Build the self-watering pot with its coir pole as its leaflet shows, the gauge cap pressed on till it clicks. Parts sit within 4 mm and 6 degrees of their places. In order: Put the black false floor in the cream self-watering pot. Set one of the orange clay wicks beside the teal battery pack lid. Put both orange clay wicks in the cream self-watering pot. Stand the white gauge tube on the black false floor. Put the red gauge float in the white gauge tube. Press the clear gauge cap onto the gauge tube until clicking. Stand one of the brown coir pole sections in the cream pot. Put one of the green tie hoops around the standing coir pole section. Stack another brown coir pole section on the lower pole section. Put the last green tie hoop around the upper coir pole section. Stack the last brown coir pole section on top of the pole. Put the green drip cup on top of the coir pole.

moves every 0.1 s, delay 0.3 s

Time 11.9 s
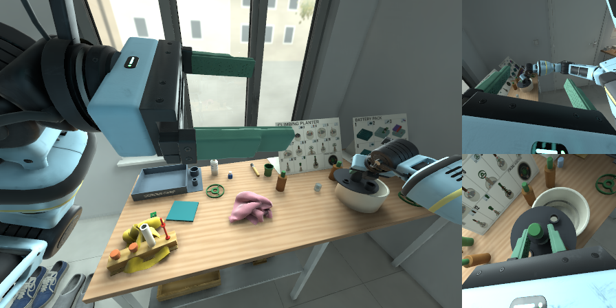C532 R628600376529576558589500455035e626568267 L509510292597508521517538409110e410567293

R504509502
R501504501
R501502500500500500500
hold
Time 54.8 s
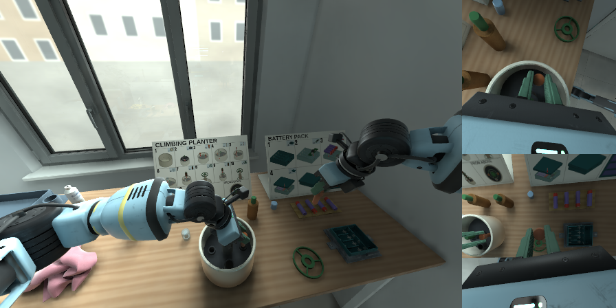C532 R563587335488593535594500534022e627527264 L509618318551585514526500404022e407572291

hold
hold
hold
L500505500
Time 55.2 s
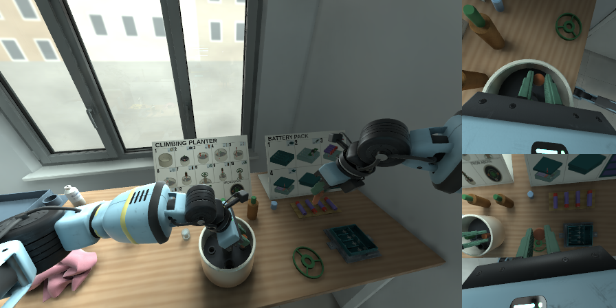C532 R563587335488593535594500534022e627527264 L509620319551585514526500404022e407573290

L500512500
L500516500
L500515500
L500512500
L500508500
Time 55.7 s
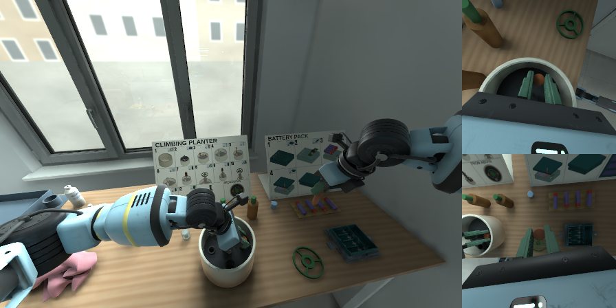C532 R563587335488593535594500534022e627527264 L509624318551585514526500404022e407575290

hold
hold
L500502500
L500501500500500499512
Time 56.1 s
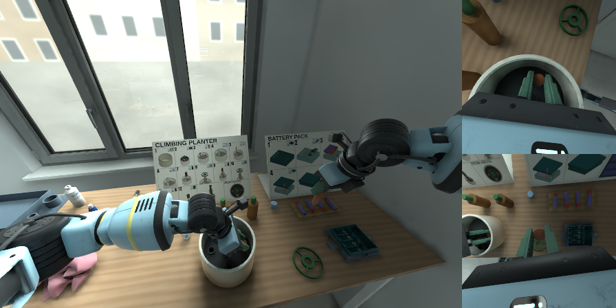C531 R563587335488593535594500534022e627527264 L509627319550585514526500403022e408577289

hold
hold
hold
L499500500
L497494499e497493500
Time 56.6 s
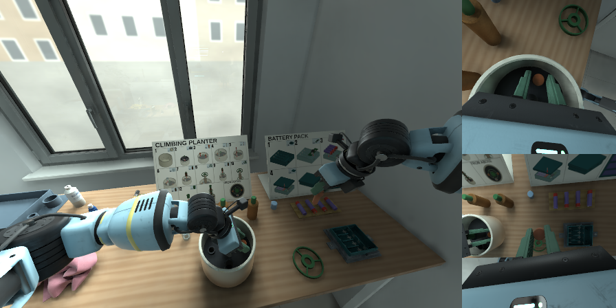C531 R563587335488593535594500534022e627527264 L509627319551585514526500403034e408577289

L494484499500499500500
L487469500500496500500
R499501499 L480458502500492500500
R491501497500498500500 L472452508500487499500
R482502495500495500500 L464453512500483500500
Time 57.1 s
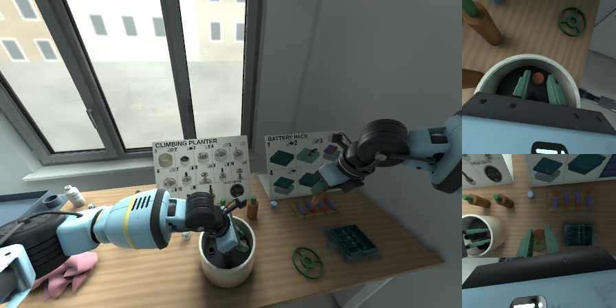C532 R563587335488593535594500534022e627527264 L508626319551585514526500404034e406575289

R468503491500490500500 L459456515500480500500
R456505487500485500500 L456457518500478499500e474474488
R448506485500480500500 L455460519500477500500e475475487
R443506482500475500500 L454460520500476500500e477477486
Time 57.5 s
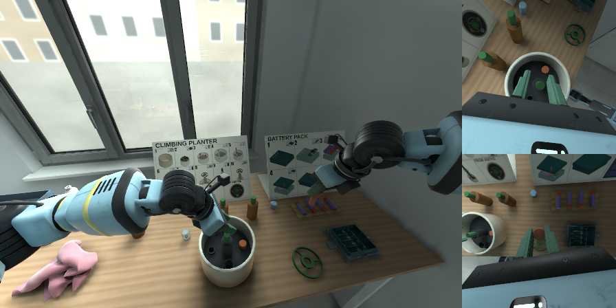C531 R561588334487593535593500536022e626527266 L498607321549585522541500409034e396566287

R442506482500472500500 L454462520500477500500e480479486
R442507481500470501500 L454462520500479500500
R442506481500470501500e468500524 L457464518500482500500
R443506481500470500500 L462467515500486500500
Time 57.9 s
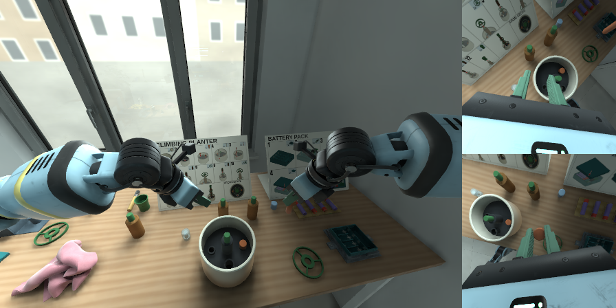C532 R538590327478593529578499563022e617525274 L476586329537584539573500431034e385555281

R444508481500472500500 L472476511500491500500
R446511482500474501500 L481485508501495500500
R452516484500478501500 L491493504
R461520487500483500500 L498497501500499501500
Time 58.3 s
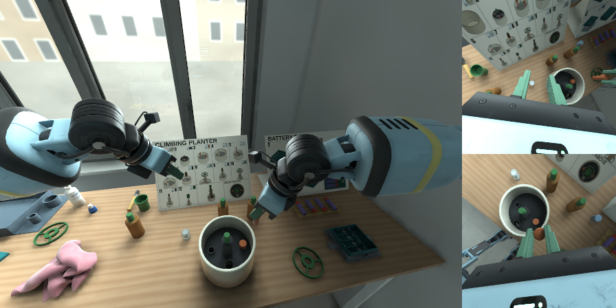C531 R512593318467593516542500591022e602525285 L457570337525584548589499454034e379547275

R476519492500489500500e477511510
R490515496500494501500e488508505 L501500500500500500500
R497509499
R499506499
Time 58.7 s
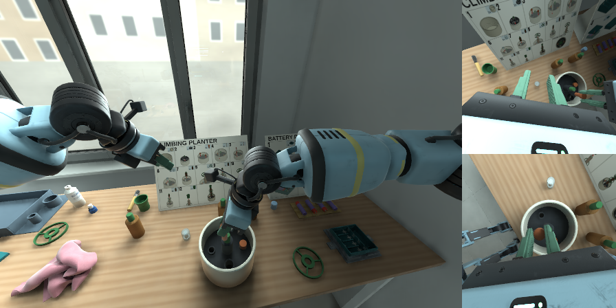C532 R491599311463593503509500600022e586532294 L452566339523584550591500459034e377545274

hold
hold
hold
hold
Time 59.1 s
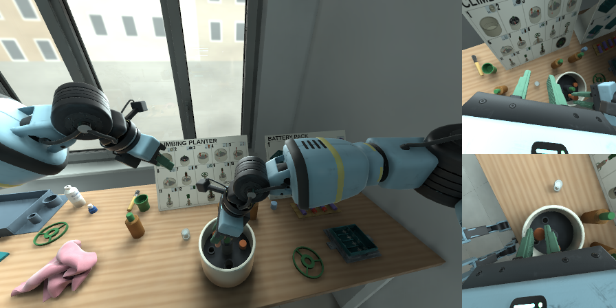C532 R488604310462593501503500600022e583534296 L452566339523584550591500459034e377545274

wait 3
R495503505
R489508509
R487517509
R489525508
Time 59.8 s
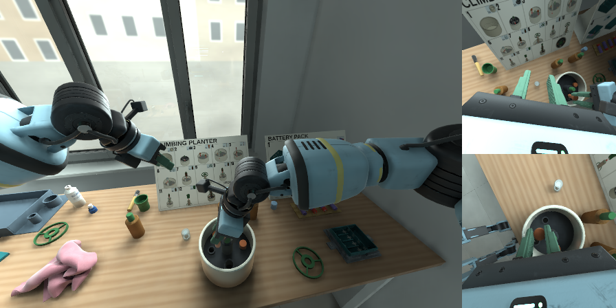C532 R488604310462593501503500600022e583534296 L452566339523584550591500459034e377545274

R493526506
R497521503
R499515501
R500510499
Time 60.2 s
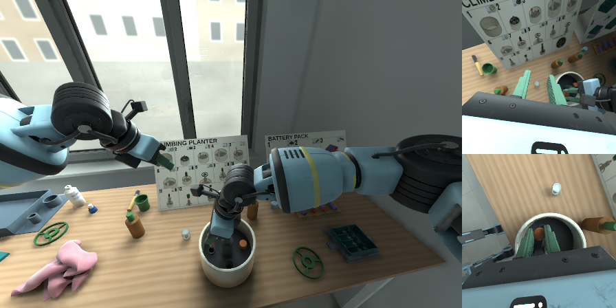C532 R483613314463593501503501600022e577539298 L452566339523584550591500459034e378545274

R500508500
R500507500
R500504500
hold
